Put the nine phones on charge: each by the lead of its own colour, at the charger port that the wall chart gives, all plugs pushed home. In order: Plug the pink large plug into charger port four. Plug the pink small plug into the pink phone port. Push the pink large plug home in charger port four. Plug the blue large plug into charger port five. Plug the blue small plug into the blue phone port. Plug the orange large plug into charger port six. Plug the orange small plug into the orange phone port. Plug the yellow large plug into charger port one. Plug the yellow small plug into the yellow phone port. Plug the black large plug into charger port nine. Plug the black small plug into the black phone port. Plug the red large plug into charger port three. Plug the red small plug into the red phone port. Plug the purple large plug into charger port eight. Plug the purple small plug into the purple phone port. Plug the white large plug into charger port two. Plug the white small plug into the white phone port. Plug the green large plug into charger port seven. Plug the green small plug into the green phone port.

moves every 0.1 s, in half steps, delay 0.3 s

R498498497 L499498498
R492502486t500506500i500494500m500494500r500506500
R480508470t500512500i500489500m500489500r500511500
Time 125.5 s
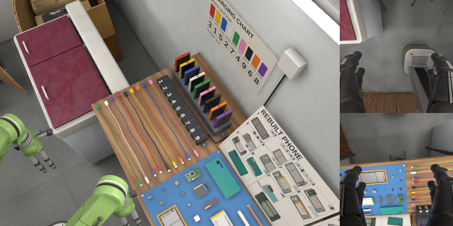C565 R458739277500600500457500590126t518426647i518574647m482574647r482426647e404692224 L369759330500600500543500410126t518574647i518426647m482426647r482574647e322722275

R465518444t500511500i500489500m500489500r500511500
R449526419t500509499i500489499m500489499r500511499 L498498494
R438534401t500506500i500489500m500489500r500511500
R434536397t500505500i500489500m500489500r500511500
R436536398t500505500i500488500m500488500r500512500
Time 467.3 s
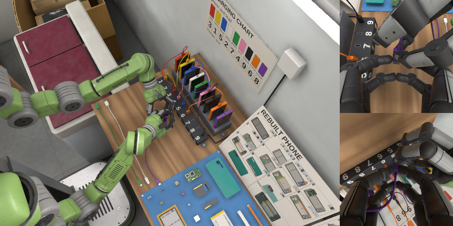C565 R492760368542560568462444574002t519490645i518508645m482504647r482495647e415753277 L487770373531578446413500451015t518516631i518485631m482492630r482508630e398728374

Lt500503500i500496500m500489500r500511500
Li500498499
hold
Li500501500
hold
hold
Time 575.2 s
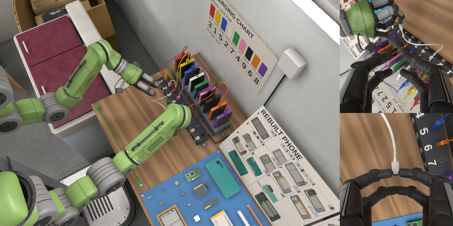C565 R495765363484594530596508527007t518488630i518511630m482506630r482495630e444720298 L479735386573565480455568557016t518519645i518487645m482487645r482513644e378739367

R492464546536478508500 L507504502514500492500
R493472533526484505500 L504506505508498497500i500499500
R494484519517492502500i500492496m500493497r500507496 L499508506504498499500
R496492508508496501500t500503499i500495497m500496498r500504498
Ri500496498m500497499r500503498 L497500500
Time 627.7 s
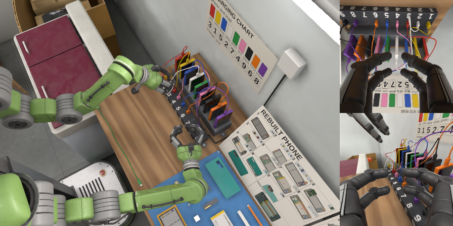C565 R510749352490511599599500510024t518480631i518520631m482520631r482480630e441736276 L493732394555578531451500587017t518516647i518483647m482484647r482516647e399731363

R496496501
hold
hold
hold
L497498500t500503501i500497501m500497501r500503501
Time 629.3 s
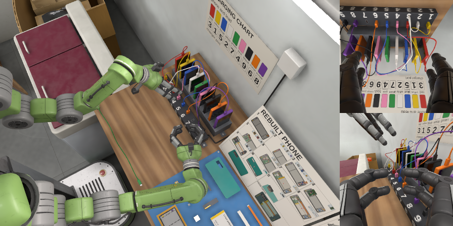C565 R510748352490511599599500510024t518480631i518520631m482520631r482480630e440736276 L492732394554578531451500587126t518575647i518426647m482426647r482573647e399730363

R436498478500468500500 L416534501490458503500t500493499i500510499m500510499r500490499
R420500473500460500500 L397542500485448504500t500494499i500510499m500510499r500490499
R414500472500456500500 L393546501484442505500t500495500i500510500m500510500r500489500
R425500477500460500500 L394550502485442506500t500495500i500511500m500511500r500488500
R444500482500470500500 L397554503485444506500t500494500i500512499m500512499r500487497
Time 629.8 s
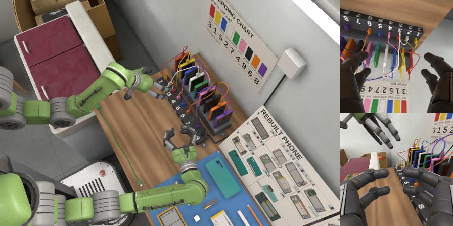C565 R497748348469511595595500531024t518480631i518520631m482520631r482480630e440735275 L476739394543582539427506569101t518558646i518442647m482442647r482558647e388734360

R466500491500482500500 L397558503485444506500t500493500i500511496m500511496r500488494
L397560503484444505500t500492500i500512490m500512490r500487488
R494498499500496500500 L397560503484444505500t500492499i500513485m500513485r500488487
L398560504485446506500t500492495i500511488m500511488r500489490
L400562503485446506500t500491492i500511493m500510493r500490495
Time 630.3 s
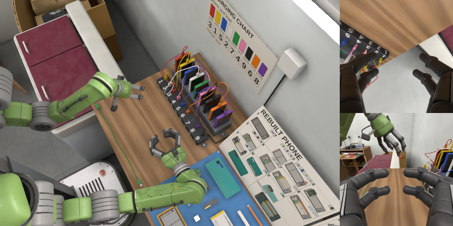C565 R484749344450511586586500550024t518480631i518520631m482520631r482480630e440733276 L447753395518589542403509522073t518549646i518459643m482459643r482538641e369735357

L401564505485448506500t500491488i500510498m500510498r500491498
L402566504486448505500t500488488i500511499m500511499r500494499
L405566504486450505500t500490492i500505500m500506500r500495500
L418558504488456504500t500492497i500505500m500505500r500495500
L438544501491468504500t500495499
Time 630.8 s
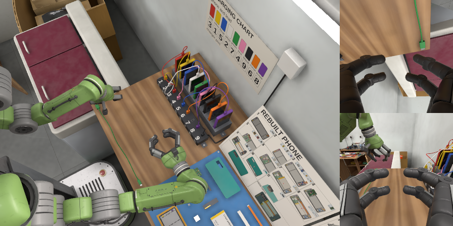C565 R484748344449510585586500551024t518480631i518520631m482520631r482480630e441733276 L420770396496594533404505473041t518533634i518477631m482477631r482523631e353733353

L463526501494482502500t500495500
L483510500498492501500t500493500
Lt500496499i500505498m500505498r500496498
Lt500498500i500500499m500500499r500500501
Lt500499499i500502499m500502499r500498499
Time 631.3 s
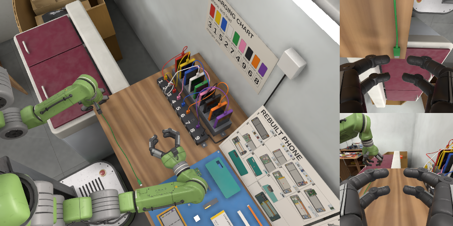C565 R484748344449511585586500551024t518480631i518520631m482520631r482480630e441733276 L406780396486596524414500449024t518521631i518482631m482481631r482518630e346733349

Lt500498501i500498501m500498501r500502501
Lt500498500
L500500500
hold
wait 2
Re503486500 L492512509
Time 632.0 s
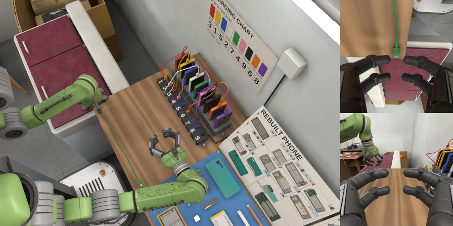C565 R484748344449511585586500551024t518480631i518520631m482520631r482480630e441733276 L407780396486596524414500449020t518519630i518482631m482482631r482518631e346733350

L486526521
L484534525
L484534519500498500500
L490530510
L495526504
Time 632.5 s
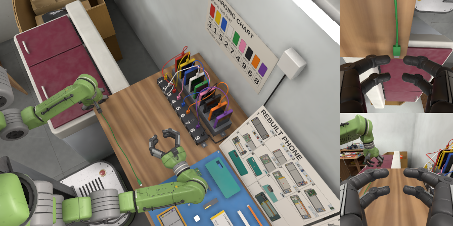C565 R484749344449511585586500551024t518480631i518520631m482520631r482480630e441731276 L404786400486596523414500449020t518518630i518482631m482482631r482518631e346735349

L497520500
L499516498
L499508498
hold
L497502500
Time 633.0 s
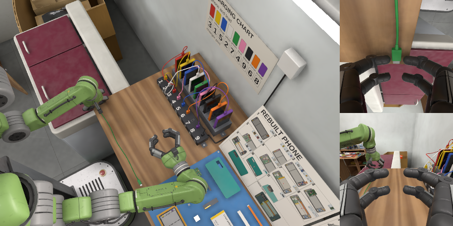C565 R484748344449511585586500551024t518480631i518520631m482520631r482480630e441731276 L404792401485596523414499448020t518518630i518482630m482482631r482518631e346737348

Li500499501
hold
Rt500494506i500506506m500506506r500494506 Lt500501501
Rt500479514i500523515m500523515r500477515 Li500498501
Rt500461517i500542517m500542517r500458517
Rt500458510i500546509m500546509r500454509
Rt500468502
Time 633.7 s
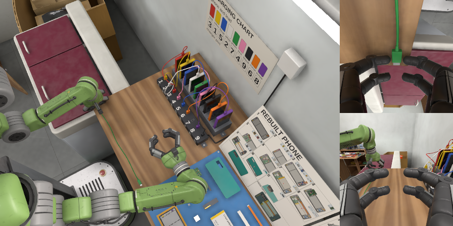C565 R484748344449511585586500551030t518477634i518523634m482523634r482477634e441731276 L404792401486596523414500448020t518518630i518482630m482482631r482518631e346737348

Rt500482498i500516498m500516498r500484498
Rm500506499 Li500498502
Lt500501502
R498498501500500497500t500505500i500497500m500497500r500503500 Lt500498501i500501501m500503500r500497500
R498498507500498493500t500511500i500491500m500491500r500509500 Lt500495501i500504501m500505500r500495500
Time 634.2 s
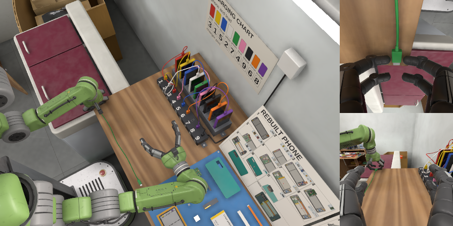C565 R484748344449511585586500551126t518428647i518573647m482573647r482427647e441731276 L404792401486596523414500448020t518518630i518482630m482482631r482518631e346737348

R498498511499498486500t500512500i500488500m500488500r500512500 Li500505500
R499496516498496477500t500510500i500489500m500489500r500511500 Lt500496500i500505500m500505500r500495500
R498496517497496470500t500506500i500489500m500489500r500511500 Lt500502500i500499500m500505500r500495500
R499494518498496464500t500505500i500489500m500489500r500511500 Li500499500m500505500r500495500
R496496518497494460500t500504500i500489500m500489500r500511500 Lm500505500r500495500
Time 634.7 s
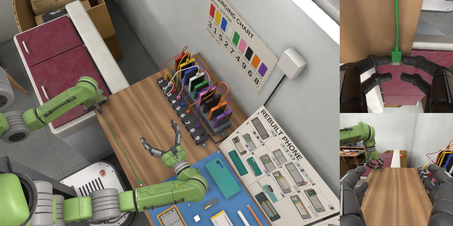C565 R484749345449515585585494552110t518438647i518563647m482563647r482437647e442731277 L404792401486596523414500448013t518514631i518485631m482486631r482514631e346737348

R496494518496494455500t500505500i500489500m500489500r500511500 Lm500505500r500495500
R498494517496494455500t500507500i500489500m500489500r500512500 Lm500505500r500495500
R498494517496494455500t500508500i500488500m500489500r500512500 Lt500498500i500503499m500503498r500497498
R498496517496494455500t500509500i500488500m500489500r500512500 L499500498t500495498i500508497m500506495r500494495
R496496515495494454500t500509500i500488500m500488500r500512500 L499492498t500492496i500511494m500510492r500490492
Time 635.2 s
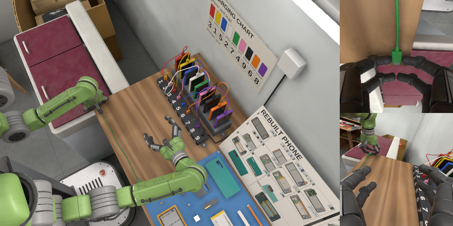C565 R484748350454535581575466557085t518446647i518547647m482547647r482453647e439732279 L404792401486596523414500448015t518515630i518485630m482493631r482507631e346737348

R496496515495494454500t500509500i500488500m500488500r500512500e490502503 L500482500i500510495m500509494r500491494e500502500
R495496514496494455500t500508500i500488500m500487500r500512500e490498503 L503468500t500494498i500507497m500507497r500493497e504504502
R495496514496494455500t500511500i500488500m500487500r500512500 L509460498498500497500t500497500i500505499m500504499r500496499e512498506
R494496512496496455500t500512500i500494500m500494500r500506500 L535460496491500494500m500504498r500496498
R494496512496496455500t500513500i500495500m500495500r500505500 L562468493484500492500
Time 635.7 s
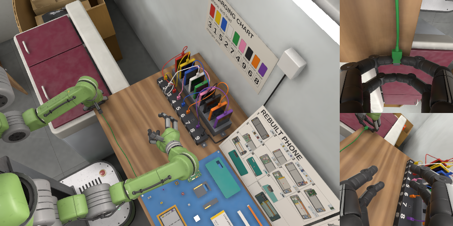C565 R485748355468555577551442563054t518460647i518530647m482531647r482470647e434733280 L404790401486596523414500448011t518513629i518486629m482494629r482506629e346738348

R496496511496494455500t500507499m500497499 L590476492479502488500t500496498
R496498508496494455500t500504499i500491498m500491498r500508498 L606482490475502484500i500506497m500505497r500495497
R495498504496494455500t500503500i500499500m500499500r500501500 L612484488472500483500t500495497i500507496m500506497r500494497
R494498502496494455500t500503499i500496499m500497499r500504499 L612482488472500483500i500508496m500507496r500493496
R492498503496494455500t500508498i500492497m500492497r500508497 L612482488474500482500t500494496i500509495m500508495r500492495
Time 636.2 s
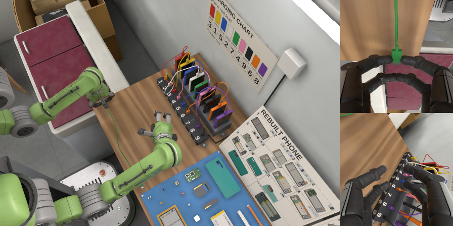C565 R484748358490567574520429567029t518476647i518520647m482520647r482480647e427737280 L420782399493599511414500449012t518514631i518486631m482494630r482506630e360734356

R492500503496494455500t500503500i500502500m500502500r500498500 L612484488474500482500t500493496i500510495m500509495r500491495
R494498502496492455500t500501501 L612484488473502480500i500511494m500510494r500490494
R494500502496494455500i500507502 L611482484473502480500t500493496
R496502505498494461500 L603482470469500479500
R500508510497496467500 L595480456465500477500
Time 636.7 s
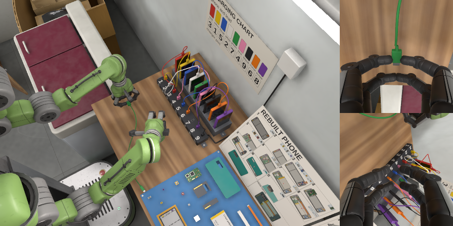C565 R484748359515569571486430570017t518482646i518515645m482515645r482485645e418743277 L450778396506599487414499450011t518513630i518486630m482494630r482506630e382728368

R501510512498498474500 L586478445462500476500
R501510512498498481500 L579478438461500475500
R503510510499498488500 L560484447469500479500
R504510509 L541490464478500484500
R501508504 L520496480
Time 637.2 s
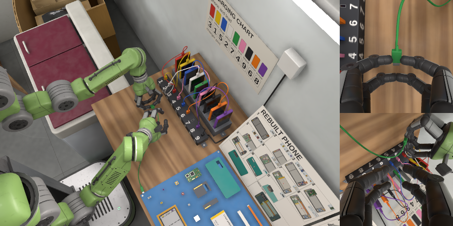C565 R485749362532563570462440571023t518480647i518520647m482519646r482481646e413748274 L477772384523587457413499451011t518513630i518486630m482494630r482506630e395724375

hold
L499498498t500495498i500508496m500507496r500493496
L497498500499500498500t500497499i500505498m500504498r500496498
hold
hold
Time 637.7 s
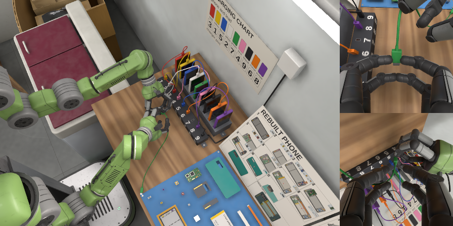C565 R486751363534563570460442571023t518480647i518520647m482519646r482481646e413748274 L485770377530579446413500451011t518513630i518486630m482494630r482506630e397725375

hold
hold
R499500498
R500500497
hold
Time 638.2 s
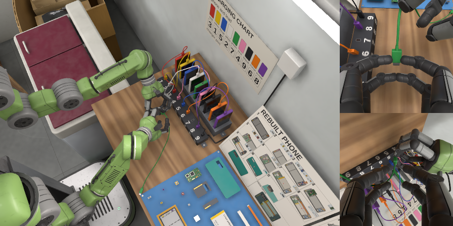C565 R486751363534563570460442571023t518480647i518520647m482519646r482481646e413748274 L485770377530578445413500451012t518514631i518486630m482494630r482506630e397725376

hold
hold
hold
hold
hold
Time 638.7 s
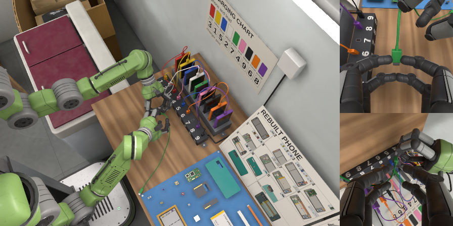C565 R486751363534563570460442571023t518480647i518520647m482519646r482481646e413748274 L485770377530578445413500451012t518514631i518486630m482494630r482506630e397725376

R503510508503498498500e496490495 Le500488500
R509520518508498497500e496494495
R511528524506498498500e504506505 Le501494502
R512530529503498498500
R512522529
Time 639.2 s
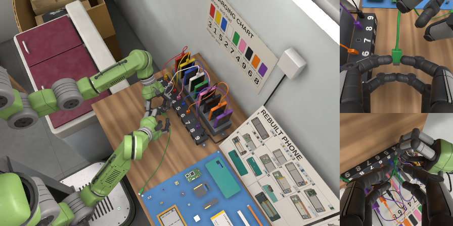C565 R487753365534561571459441570023t518480647i518520647m482519646r482481646e413747274 L485770377531578445413500451012t518514631i518486630m482494630r482506630e397723376

R508518524r500500501
R505514516
R503508510
R501504504 Lt500496497i500506497
Lt500495497i500507497m500506497r500494497
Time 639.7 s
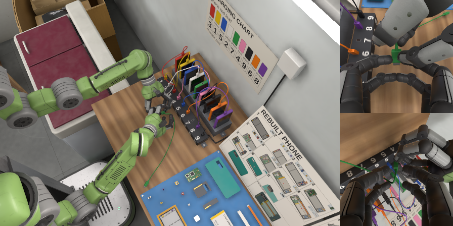C565 R490759372534559573458440568023t518480647i518520647m482519646r482480647e415749277 L485770377530578445413500451012t518514631i518486630m482494630r482506630e397723376

Lt500497498i500505498m500504498r500496498
hold
Rr500500499
hold
hold
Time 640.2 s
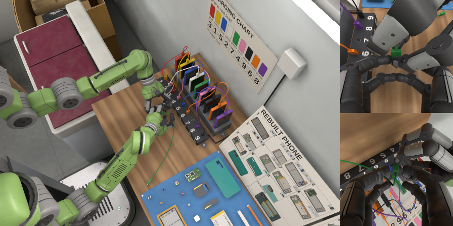C565 R490760373534559573458440568023t518480647i518520647m482519646r482480647e416749277 L485770377530578445413500451012t518513630i518486631m482494630r482506630e397723376

hold
hold
hold
hold
Rr500499501
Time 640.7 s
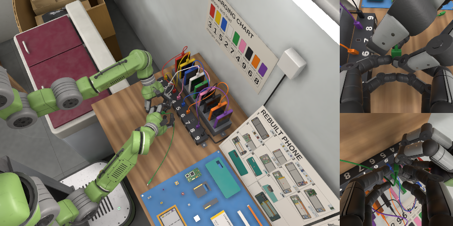C565 R490760373534559573458440568023t518480647i518520647m482519646r482480646e416749277 L485770377530578445413500451012t518514630i518486631m482494630r482506630e397723376

hold
hold
hold
Rr500501500
hold
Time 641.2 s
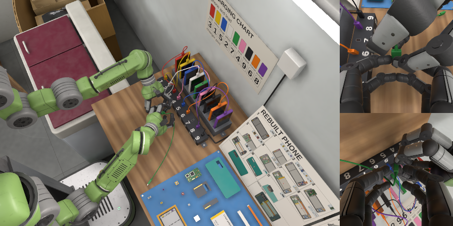C565 R490760373534559573458440568023t518480647i518520647m482519646r482479647e416749277 L485770377530578445413500451012t518514630i518486631m482494630r482506630e397723376

hold
hold
hold
hold
hold
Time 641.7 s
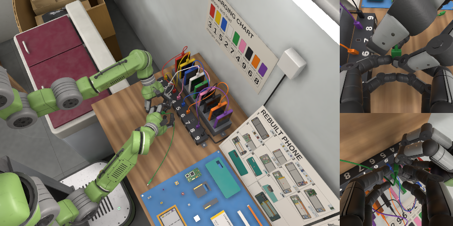C565 R490760373534559573458440568023t518480647i518520647m482519646r482480647e416749277 L485770377530578445413500451012t518514630i518486631m482494630r482506630e397723376

hold
hold
hold
Rr500500499
hold
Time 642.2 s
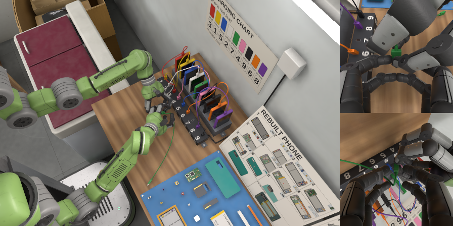C565 R490760373534559573458440568023t518480647i518520647m482519646r482480647e416749277 L485770377530578445413500451012t518514630i518486631m482494630r482506630e397723376

hold
hold
hold
Rr500500501
hold
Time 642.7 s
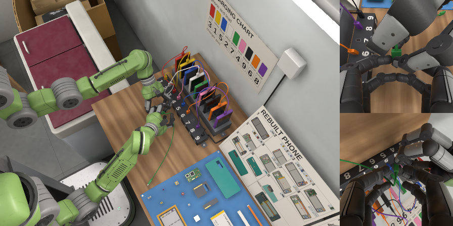C565 R490760373534559573458440568023t518480647i518520647m482519646r482480646e416749277 L485770377530578445413500451012t518514630i518486631m482494630r482506630e397723376

hold
Rr500501500
hold
hold
hold
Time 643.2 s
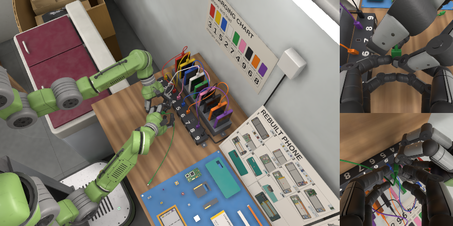C565 R490760373534559573458440568023t518480647i518520647m482519646r482480647e416749277 L485770377530578445413500451012t518514630i518486631m482494630r482506630e397723376

hold
hold
hold
hold
hold
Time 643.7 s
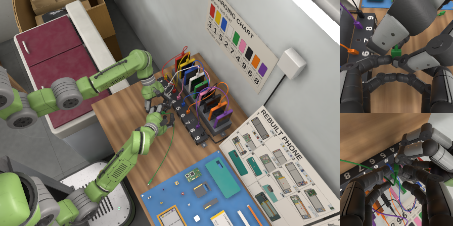C565 R490760373534559573458440568023t518480647i518520647m482519646r482480647e416749277 L485770377530578445413500451012t518514630i518486631m482494630r482506630e397723376

hold
hold
hold
Rt500503500i500498500m500499500r500503500
Rt500505500i500495500m500496500r500505500 Li500506497
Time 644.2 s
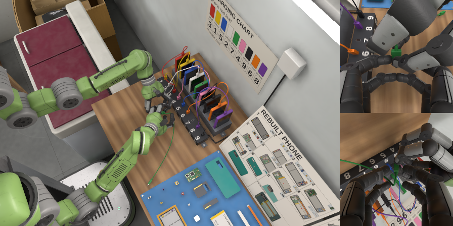C565 R490760373534559573458440568023t518480647i518520647m482519646r482480647e416749277 L485770377530578445413500451012t518514630i518486631m482494630r482506630e397723376

Rt500505500r500505500
Rt500505500i500495500m500496500r500505500
Rt500505500i500495500m500496500r500505500
Rt500505500i500495500m500496500r500505500
Rt500505500i500495500m500496501r500506500
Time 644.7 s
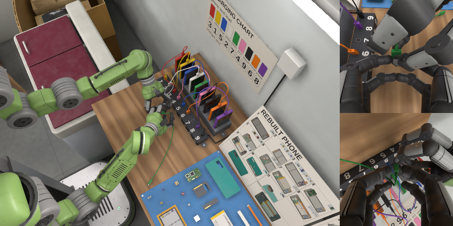C565 R490760373534559573458440568015t518485647i518516647m482516646r482484647e416749277 L485770377530578445413500451012t518514630i518486630m482494630r482506630e397723376

Rt500503500i500499500m500496501r500506500
Rt500500499m500495500r500506499
Rm500494499r500506499
Rm500494499r500506499
Rm500494500
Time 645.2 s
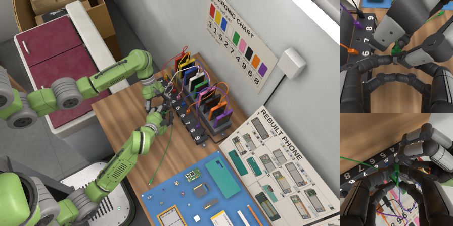C565 R490760373534559573458440568007t518490647i518513647m482510647r482492647e416749277 L485770377530578445413500451012t518514630i518486630m482494630r482506630e397723376

Rm500494499r500507499
Rm500492499
Rt500504499i500492497m500490496r500510496
Rt500516492i500475487m500473484r500527484
Rt500527485i500461475m500459470r500541470
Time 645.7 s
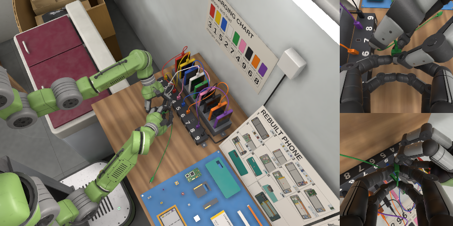C565 R490760373534559573458440568008t518489646i518513647m482508648r482493648e416749277 L485770377530578445413500451012t518514630i518486630m482494630r482506630e397723376

Rt500530481i500458469m500456464r500544464
Ri500459470m500458466
Rr500541466
hold
hold
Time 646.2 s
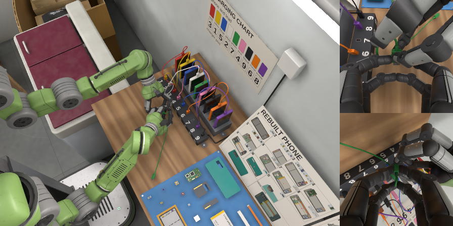C565 R490760373534559573458440568002t518492646i518510646m482505646r482496646e416749277 L485770377530578445413500451012t518514630i518486630m482494630r482506630e397723375

hold
hold
hold
hold
hold
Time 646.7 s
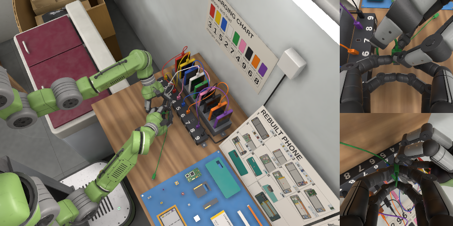C565 R490760373534559573458440568002t518492646i518510646m482505647r482496647e416749277 L485770377530578445413500451012t518514630i518486630m482494630r482506630e397723376

hold
hold
hold
hold
hold
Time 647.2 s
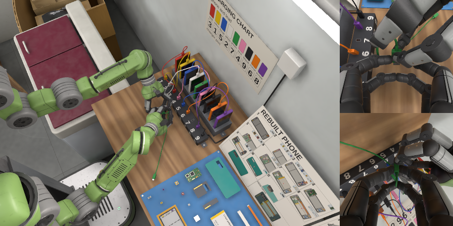C565 R490760373534559573458440568002t518492646i518510646m482505647r482496647e416749277 L485770377530578445413500451012t518514630i518486630m482494630r482506630e397723376

hold
hold
hold
hold
hold
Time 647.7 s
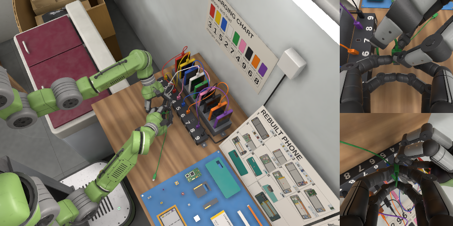C565 R490760373534559573458440568002t518492646i518510646m482505647r482496647e416749277 L485770377530578445413500451012t518514630i518486630m482494630r482506630e397723376

Li500505498
Lt500500499i500501499m500497499r500503499
Lt500504501i500496500m500489501r500510501
Lt500506501i500494500m500486500r500513500
Lt500506501i500494500m500489501r500511501
Lt500503499
Lt500501499i500499500
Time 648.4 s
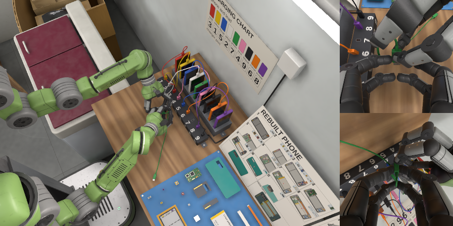C565 R490760373534559573458440568002t518492645i518510646m482505647r482496647e416749277 L485770377530578445413500451020t518518631i518482630m482484630r482516630e397723376

hold
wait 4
L497496502
L492492509
L483486518
L475478526
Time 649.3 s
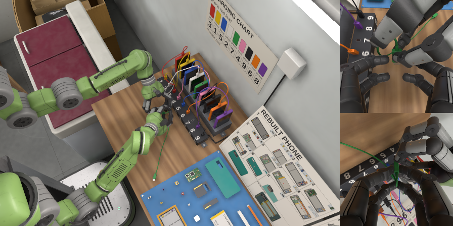C565 R490760373534559573458440568002t518492645i518510646m482505647r482496647e416749277 L485770378530578446413500451024t518520630i518480630m482481631r482520631e397723376

R503500498499500498500 L473478530499498498500
R513502498491500494500 L478486524494496495500
R528508497479502488500 L485498514487494490500
R545512496467502480500 L494514499482490486500
R556516495459504476500 L502526489478488484500
